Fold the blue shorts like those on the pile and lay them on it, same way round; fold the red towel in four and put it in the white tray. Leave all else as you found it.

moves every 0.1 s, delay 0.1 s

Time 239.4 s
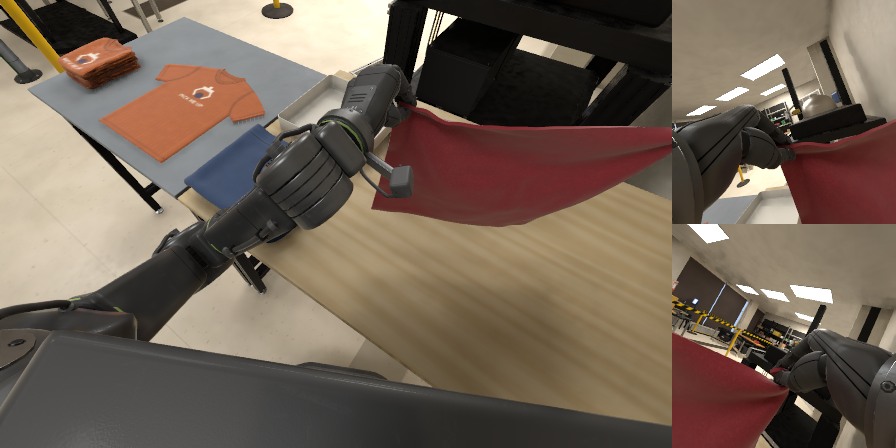C559 R617557324470566569506429570000t512536604i519542606m503540606r489538602l477540592e622583214 L525557330559560555493571430000t513465604i518457606m504460606r489462603l477460592e448605293 E508558

R495514493497497501500 L494515490497498500500
R496514495497497500500 L495515492497498499500
R497514497496497500500 L496515494497498499500
R498515499 L497515497497498500500
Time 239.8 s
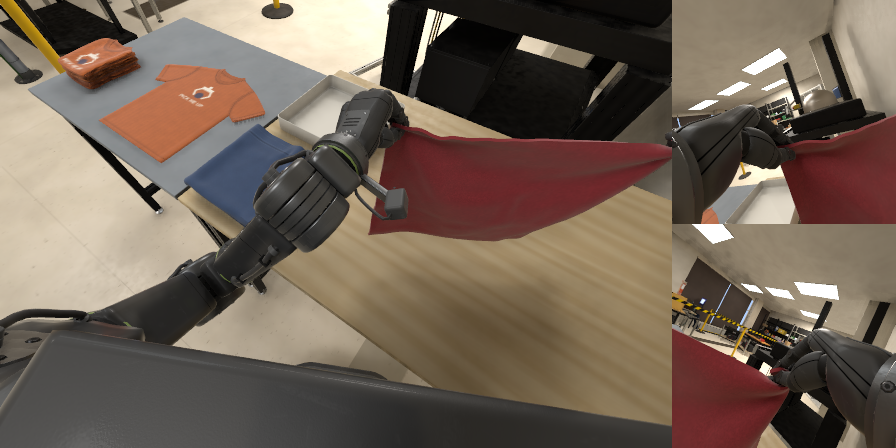C559 R616562322467568566505431573000t512536604i519542606m503540606r489538602l477540592e621585213 L524562328558561554495569427000t513465604i518457606m504460606r489462603l477460592e449610287 E508558

R499515502498498500500 L498516499498498500500
R499516505 L499517503
R498517510 L498518507500498500500
R497518515500499499500 L498518511500498501500
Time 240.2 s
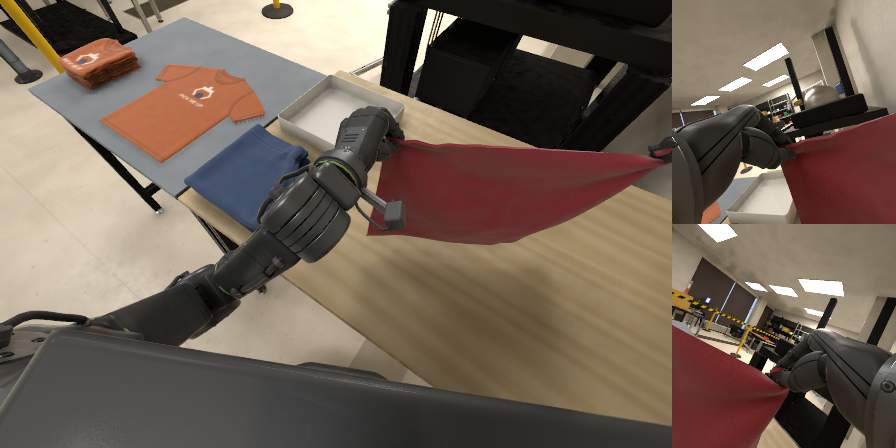C559 R616568323466569564503433574000t512536604i519542606m503540606r489538602l477540592e620587213 L524568328557562554497567426000t513465604i518457606m504460606r489462603l477460592e447613282 E508558

R498518519 L498519513500498501500
R498518522500499498500e505496513 L498520516500498500500
R498519524 L497520517500498500500
R498519525 L497519518500498500500
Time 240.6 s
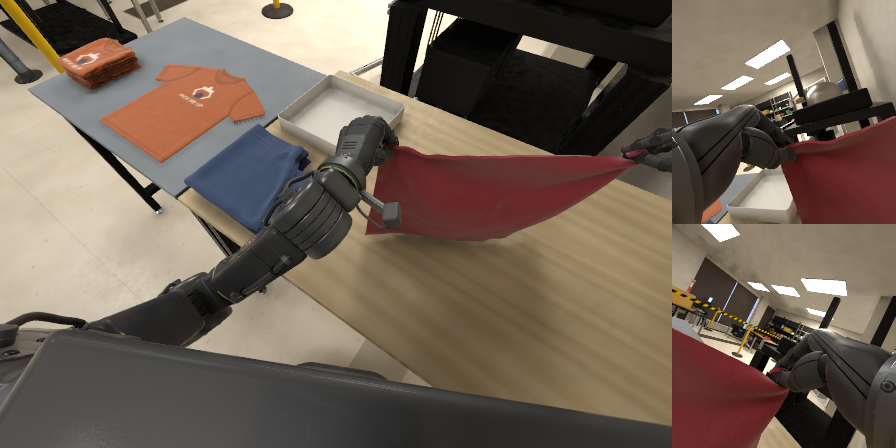C559 R615575330466569563502433574000t512536604i519542606m503540606r489538602l477540592e620587217 L524575333555563555498567426000t513465604i518457606m504460606r489462603l477460592e444614279 E508558

R498519525500500499500 L497519518500498500500
R498518524 L498518519500498500500
R498517523500500498500 L498518518500498500500e494500500
R498516522 L498517517500498501500
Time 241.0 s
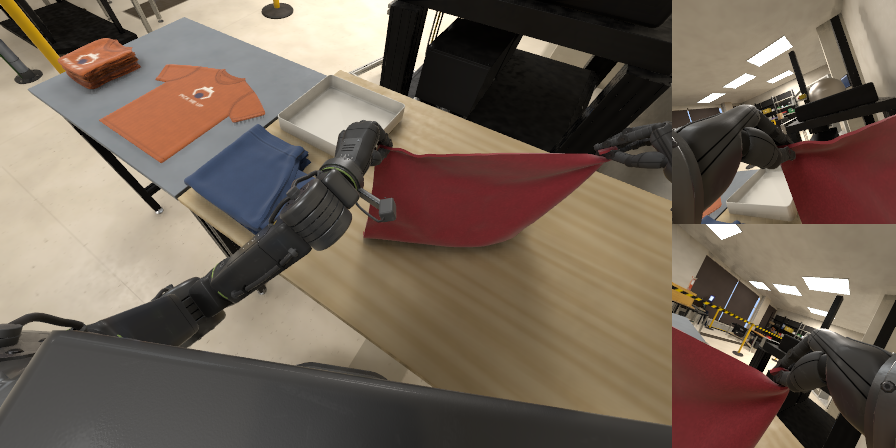C559 R615581339466570563501433574000t512536604i519542606m503540606r489538602l477540592e621587223 L523582340554563556500567426000t513465604i518457606m504460606r489462603l477460592e441615277 E508558

R498516521500501497500 L497516517
R497515521500501497500 L497516518500498501500
R497515521500502497500 L498515518
R498514522500502497500 L498515518500498500500
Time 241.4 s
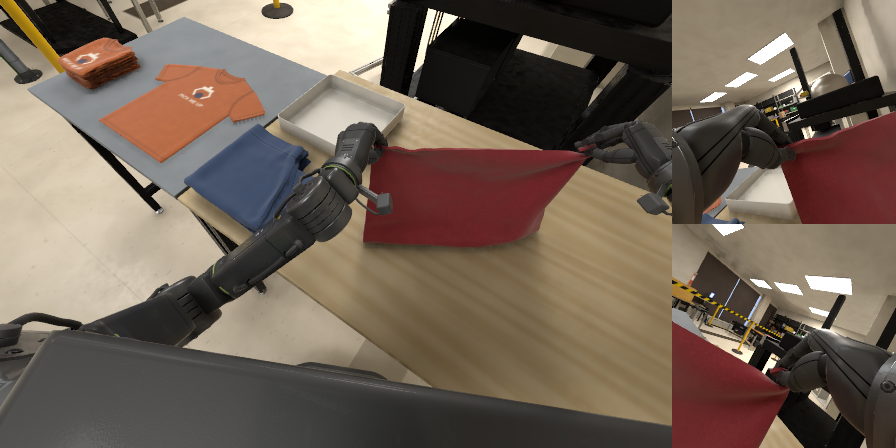C559 R614587347468571563499433575000t512536604i519542606m503540606r489538602l477540592e620589230 L523587346552564557500567426000t513465604i518457606m504460606r489462603l477460592e440614277 E508558

R498514522500502497500 L498515519
R498514522500502497500 L498515519500498501500
R497514522500502497500 L498515520
R497515522500502497500 L498515520
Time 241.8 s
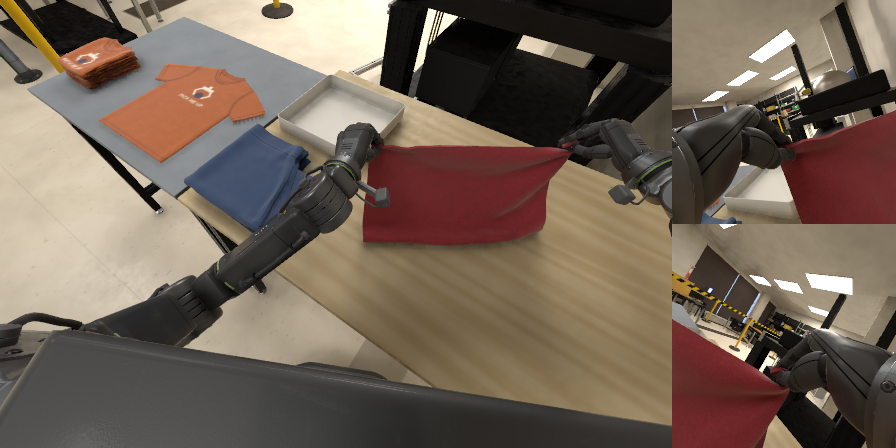C559 R614593355472572563499434575000t512536604i519542606m503540606r489538602l477540592e618591238 L522593353550564558501567425000t513465604i518457606m504460606r489462603l477460592e440614278 E508558

R497515522500502497500 L498515520501498501500
R497515521500501497500 L497515519e502497505
R497515521500501497500 L497515519
R498515521501502496500 L498515519500499500500
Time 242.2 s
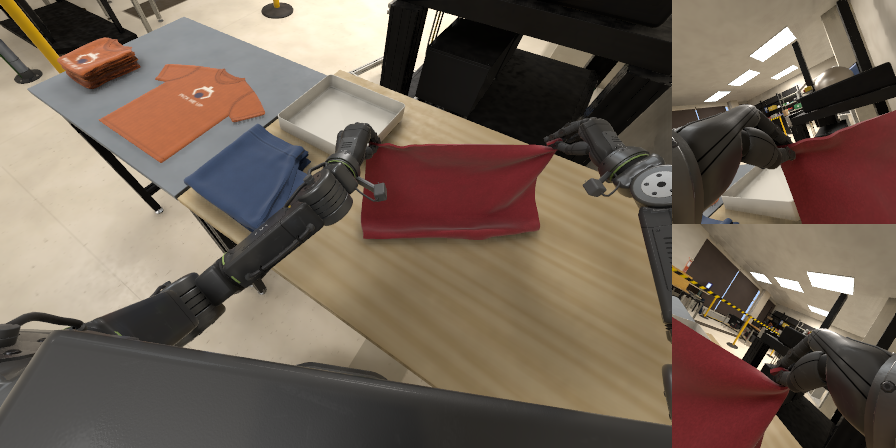C559 R614598363475573564498434575000t512536604i519542606m503540606r489538602l477540592e615594245 L522599361549564559502567426000t513465604i518457606m504460606r489462603l477460592e441614279 E508558

R497515521501503496500 L498515520
R497515521501504496500 L498515519501499500500
R497515521502504496500 L497516519
R497515521502503496500 L497516519502499500500
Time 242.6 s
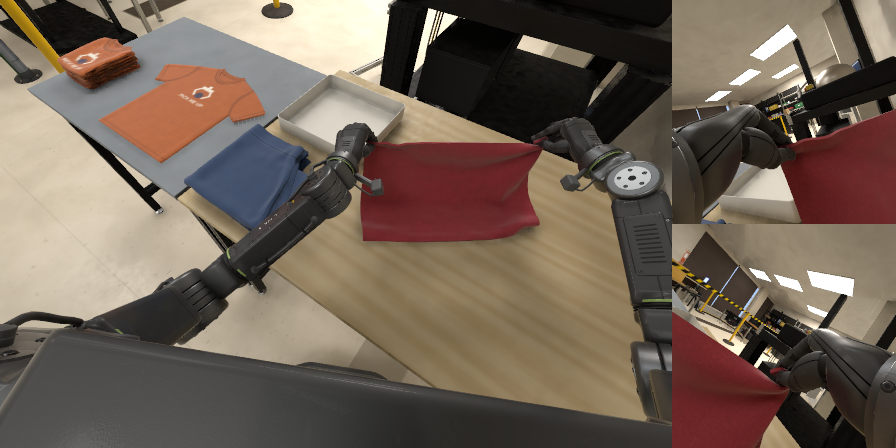C559 R613604371480573565497433574000t512536604i519542606m503540606r489538602l477540592e610596252 L522604368548564560502567426000t513465604i518457606m504460606r489462603l477460592e442613280 E508558

R496516521502503495500 L497516519
R496516521501504495500 L497516519502499500500
R497516521501504496500 L497516520
R498516521502504496500 L497516520
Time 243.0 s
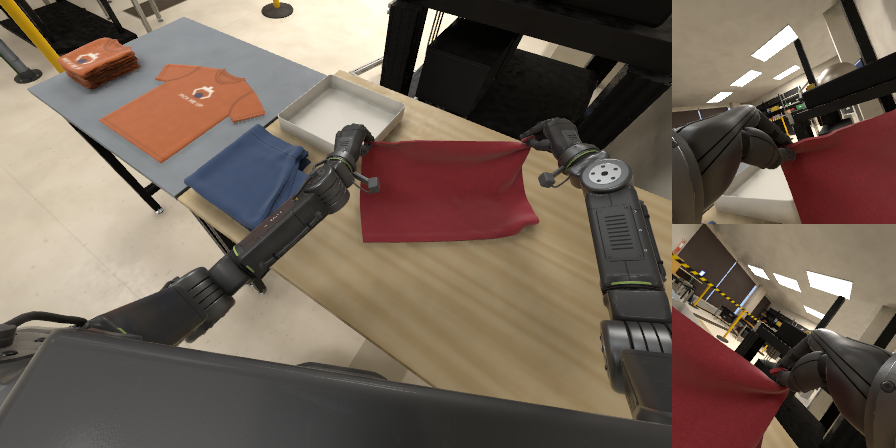C559 R613610379486572568497432573000t512536604i519542606m503540606r489538602l477540592e605598259 L521610375548563562503569427000t513465604i518457606m504460606r489462603l477460592e445613281 E508558

R497515521502504496500 L497516520501499500500
R496515520502504496500 L497516519502499500500
R496514518501503496500 L497515517
R497513516501503496500 L498513515e512497505
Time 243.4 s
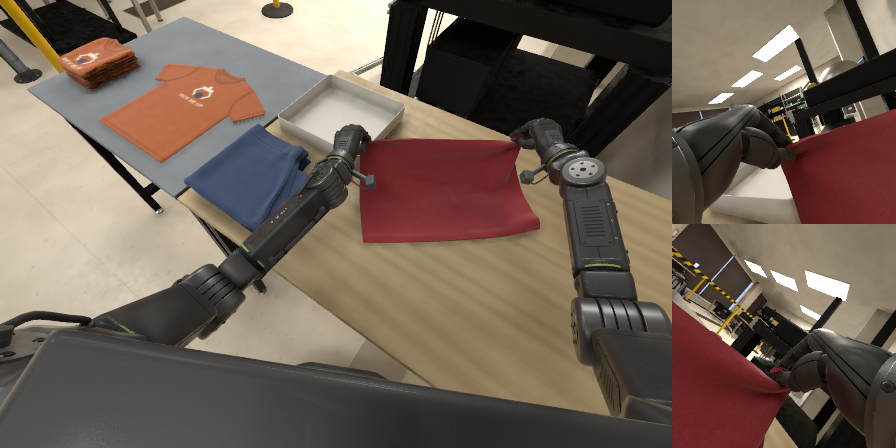C559 R612616386492571570497430571000t512536604i519542606m503540606r489538602l477540592e598598267 L520616382547562563503570429000t513465604i518457606m504460606r489462603l477460592e449613282 E508558

R497510513 L498510512e510497505
R497507509500502498500 L498507508e509498504
Le506499502
R499500501500501499500
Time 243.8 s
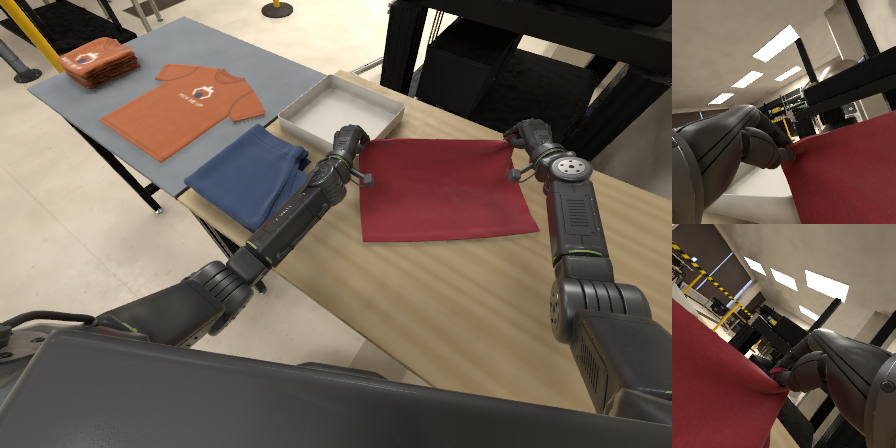C559 R611620391496571570497430571000t512536604i519542606m503540606r489538602l477540592e592597274 L520620386547562563503570429000t513465604i518457606m504460606r489462603l477460592e453612283 E508558

L499499499
hold
L499499500501500500500
hold
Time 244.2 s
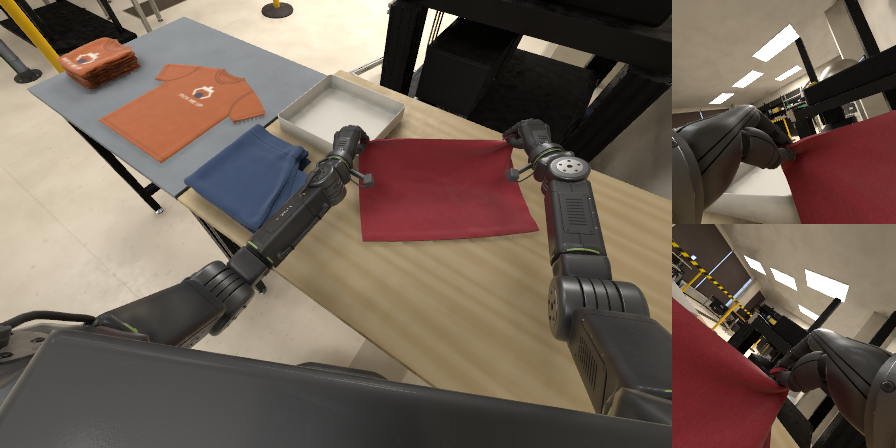C559 R612620391496571570497430571000t512536604i519542606m503540606r489538602l477540592e592597274 L520620387547562563503570429000t513465604i518457606m504460606r489462603l477460592e453612283 E508558

hold
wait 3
R498498498
L498499499
hold
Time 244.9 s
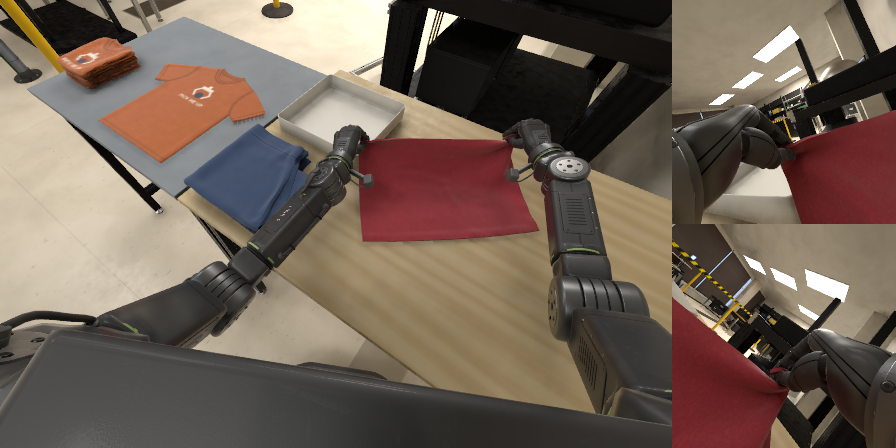C559 R612620391496571570497430571000t512536604i519542606m503540606r489538602l477540592e592597274 L520620387547561564503571429000t513465604i518457606m504460606r489462603l477460592e454612283 E508558

hold
R499498499
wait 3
R499494495500498501500 L499495494499499500500
R500490490499496503500 L499491489498499500500
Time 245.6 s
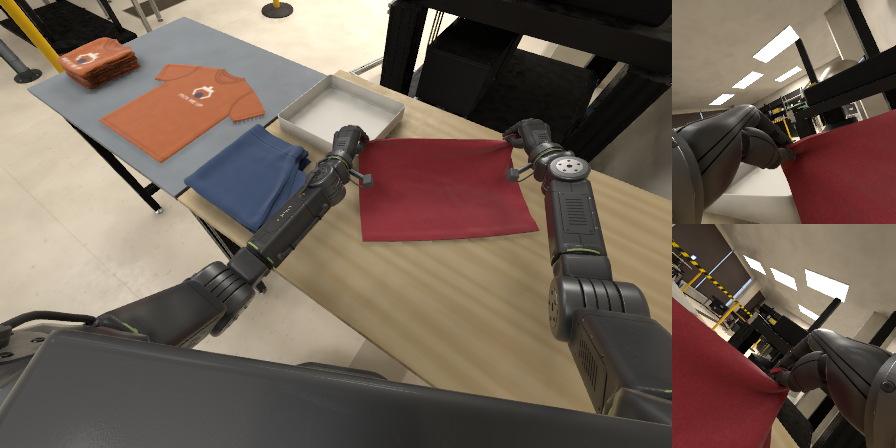C559 R611620391496571570497430571000t512536604i519542606m503540606r489538602l477540592e592597274 L520620387547561564503571429000t513465604i518457606m504460606r489462603l477460592e454612283 E508558

R502486484497494505500 L500486482497499499500
R502485480496492507500 L500485477496499499500e483500499
R503485478495491508500 L501485474496499499500
R503487478495491509500 L501488473495499500500
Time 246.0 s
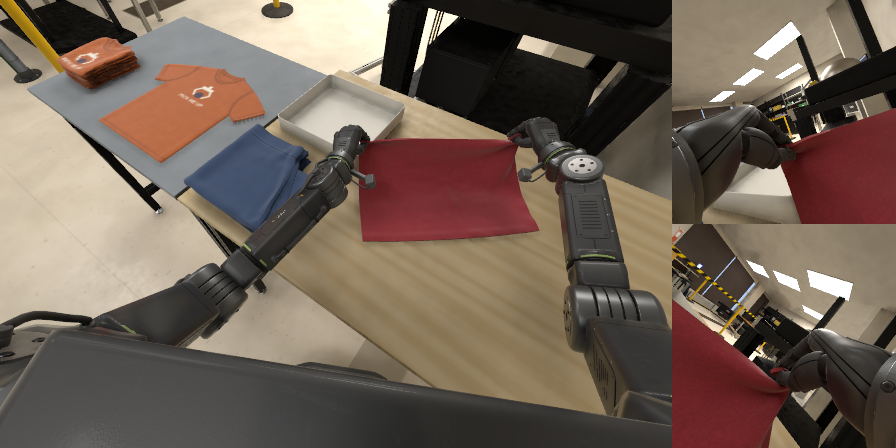C559 R612616387488573568496431573000t512536604i519542606m503540606r489538602l477540592e597597270 L520616382546563562505568427000t513465604i518457606m504460606r489462603l477460592e450613282 E508558

R503489477495491509500 L501491474495499500500
R503492477495491509500 L501493474495499500500
R503494477495491508500 L501494474495499500500
R503497477495491508500 L501497475496499500500
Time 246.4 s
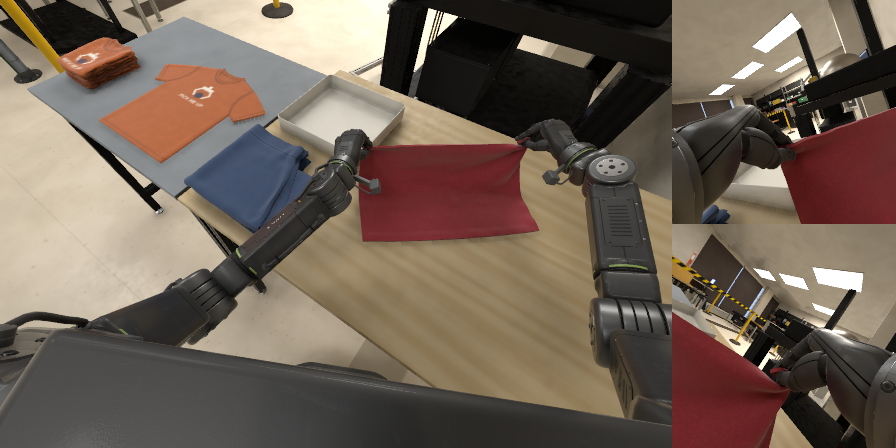C559 R613613380474574561495435576000t512536604i519542606m503540606r489538602l477540592e603595265 L521613373546566559506564424000t513465604i518457606m504460606r489462603l477460592e446614280 E508558

R503501476495492508500 L501501475496500499500
R503504476495493508500 L500504475496500499500
R503508476495494508500 L500508475496500500500e495506488
R503511475496495507500 L500512475496500500500e496506487
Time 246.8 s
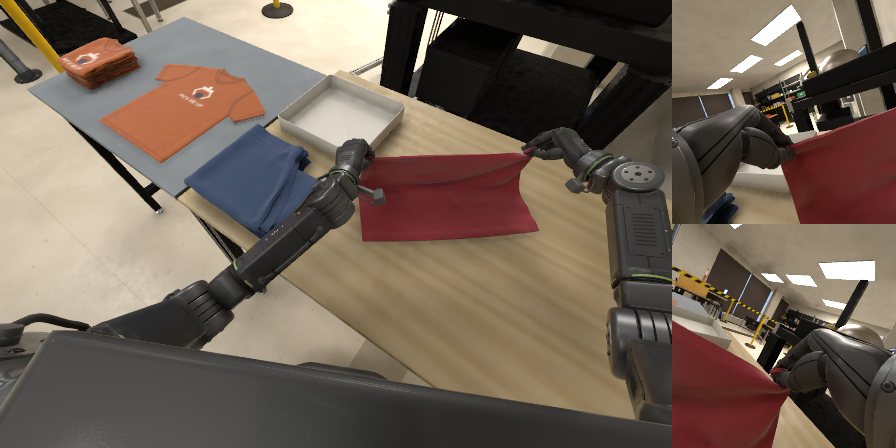C559 R614613372461575554494440579000t512536604i519542606m503540606r489538602l477540592e606595262 L521613364546569556507560420000t513465604i518457606m504460606r489462603l477460592e445616275 E508558

R503514475496495507500 L501514475496500500500e497506485
R503516475496494507500 L501516476496500499500
R503516476495494507500 L501516476496500499500
R503517477495494507500 L501517477496500500500
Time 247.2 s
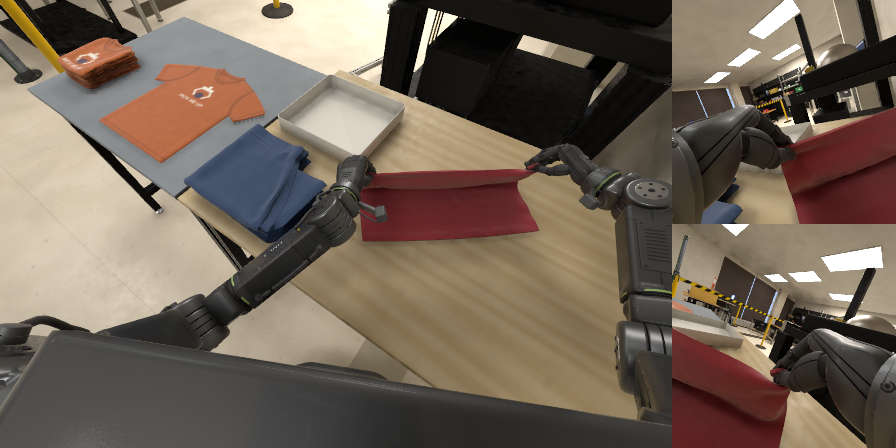C559 R615619362450573546494444582000t512536604i519542606m503540606r489538602l477540592e607596257 L522619355546572552507556417000t513465604i518457606m504460606r489462603l477460592e443619268 E508558

R503516478496495506500 L501517477496500500500
R503517478496496506500 L501517478496500500500
R502517478496497505500 L500517478
R502517479496497505500 L500518479497500500500
